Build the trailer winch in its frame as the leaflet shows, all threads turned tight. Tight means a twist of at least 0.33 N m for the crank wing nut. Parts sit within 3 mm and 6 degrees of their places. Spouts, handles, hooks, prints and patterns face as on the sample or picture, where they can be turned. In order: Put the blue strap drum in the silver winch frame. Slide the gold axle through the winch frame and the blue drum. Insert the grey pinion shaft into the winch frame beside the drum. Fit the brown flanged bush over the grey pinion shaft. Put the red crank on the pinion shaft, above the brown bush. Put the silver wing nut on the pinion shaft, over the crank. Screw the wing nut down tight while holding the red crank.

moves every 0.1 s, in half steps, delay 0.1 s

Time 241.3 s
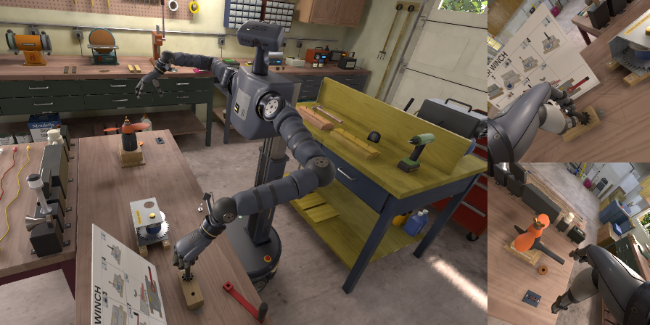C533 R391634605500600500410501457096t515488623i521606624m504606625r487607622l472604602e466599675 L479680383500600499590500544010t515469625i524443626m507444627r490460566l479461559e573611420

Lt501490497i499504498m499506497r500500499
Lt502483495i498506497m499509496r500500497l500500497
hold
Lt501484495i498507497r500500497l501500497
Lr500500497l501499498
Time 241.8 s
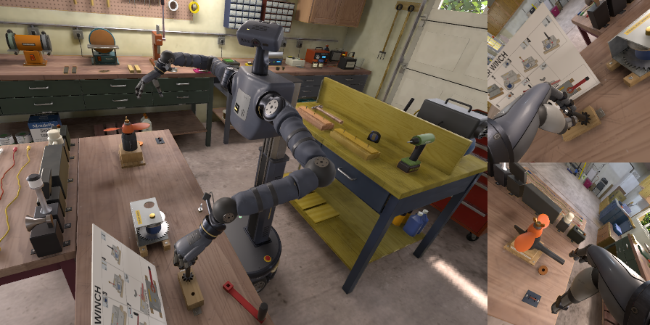C533 R391634605500600500410501457096t515488623i521606624m504606625r487607622l472604602e466599675 L479680383500600499590500544007t516467625i524444626m506445626r490460563l479461557e573611421

L501496502l501499498
L501476502r500500497l500500498
L497452508l500500498
L489436537501498502500r500499497l500500498
L481432568500494500500
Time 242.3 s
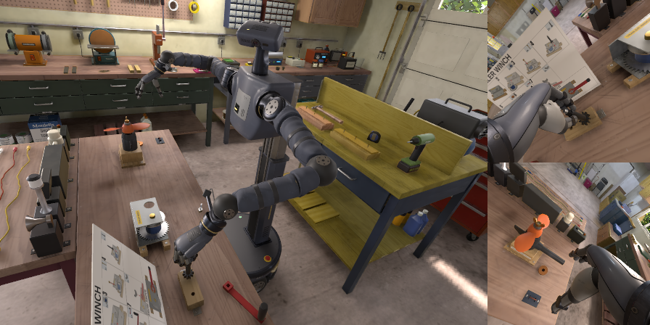C533 R391634605500600500410501457096t515488623i521606624m504606625r487607622l472604602e466599675 L479674385500600500590500544007t516467625i524444626m506445626r490460559l479460554e575608421

L476434586500492500500t500483495i498509497m500509496r500499498l500499498
L472438595500490500500t500482494r500499498
L470440596502490499500t500480493i498510496m499511495e484502495
L468444597502490499500r500499499l500499499
L462452598500490500500r499498499
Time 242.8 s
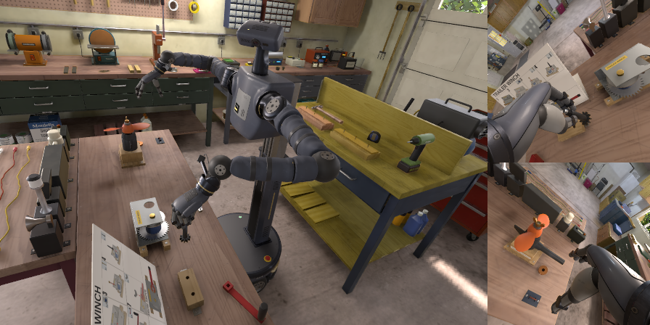C533 R391634605500600500410501457096t515488623i521606624m504606625r487607622l472604602e466599675 L472657409500600500586500551007t516467625i524445626m506445626r490459556l478459551e572607420

L452464596500488500500m500510495
L433484585502486499500
L415506572502486499500e374564503
L404518558499486498500
L403522547499486498500
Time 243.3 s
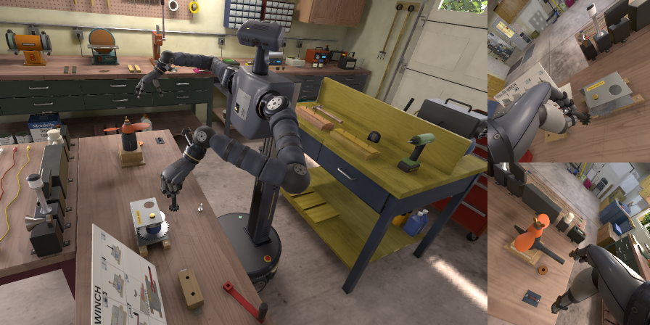C533 R391634605500600500410501457096t515488623i521606624m504606625r487607622l472604602e466599675 L454652432500600500579500561007t516467625i524445625m507445626r490457556l478458551e544623420

L413522542500488500500
L428518534500490500500
L451514527498494501500
L470510520
L486506512501498502500
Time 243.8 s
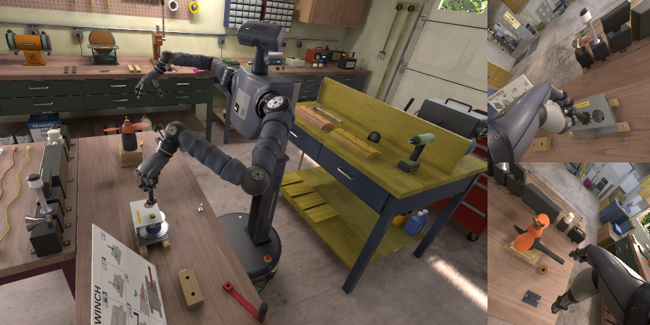C533 R391634606500600500410501457096t515488623i521606624m504606625r487607622l472604602e466599675 L435657442501600499573500568007t516467625i524445625m507445626r490457556l478458551e523630427

hold
hold
hold
hold
L498506505500508500500
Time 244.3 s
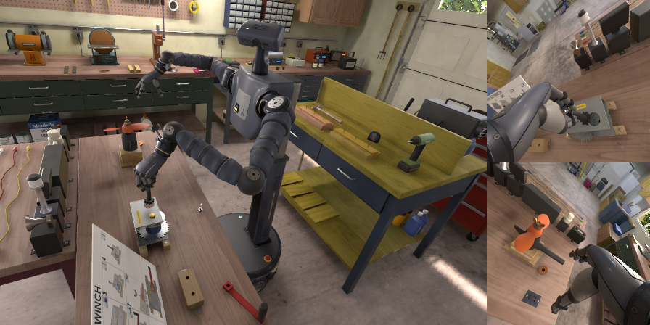C533 R391634605500600500410501457096t515488623i521606624m504606625r487607622l472604602e466599675 L433658443500600500572500569007t516467625i524445625m507445626r490457556l478458551e523630427

L495512512500516500500
L495516512500518500500
L495516512500516500500
L497516508500510500500
L497516504
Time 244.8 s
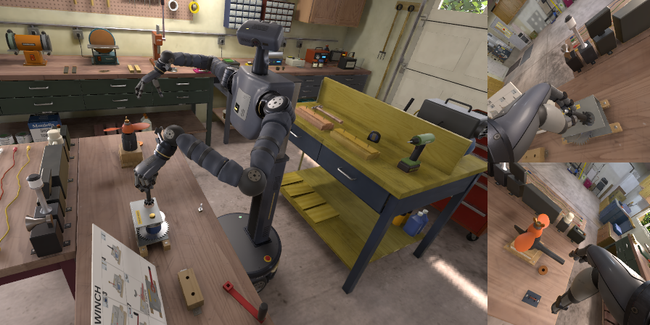C533 R391634605500600500410501457096t515488623i521606624m504606625r487607622l472604602e466599675 L432662446500600500581500559007t516467625i524445625m507445626r490457556l478458551e524631427

L500516500500502500500
L501514502
L500514500
L500512500
L500508500e501496497
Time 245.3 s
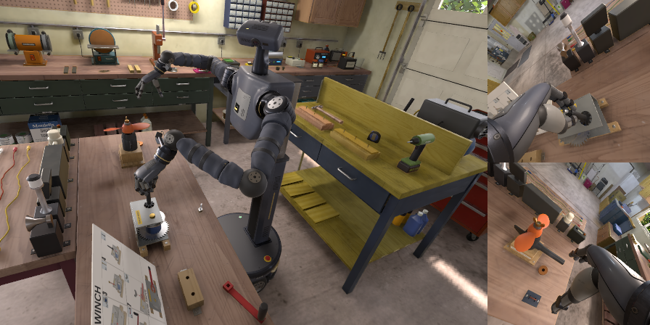C533 R391634605500600500410501457096t515488623i521606624m504606625r487607622l472604602e466599675 L432666446501600500582500558007t516467625i524445625m507445626r490457556l478458551e525633428

hold
hold
hold
L503514501
L502532499
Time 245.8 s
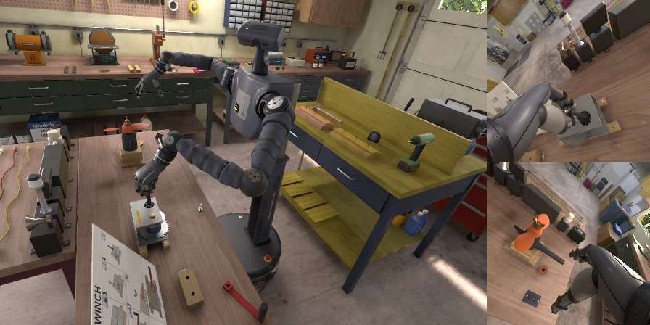C533 R391634605500600500410501457096t515488623i521606624m504606625r487607622l472604602e466599675 L432667446500600500582500558007t516467625i524445625m507445626r490457556l478458551e525633428

L499542498
L499542498
L501534502
L501522502
L501516502497500499500
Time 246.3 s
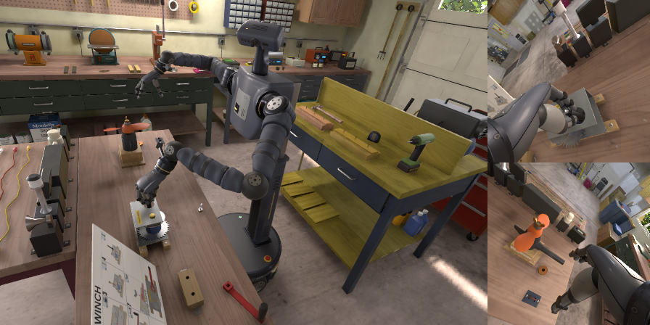C533 R391634605500600500410501457096t515488623i521606624m504606625r487607622l472604602e466599675 L432677446501600500582500558007t516467625i524445625m507445626r490457556l478458551e527637429

L499512503496500500500
L498510505496500500500
L498508505495500498500
L499504503
hold
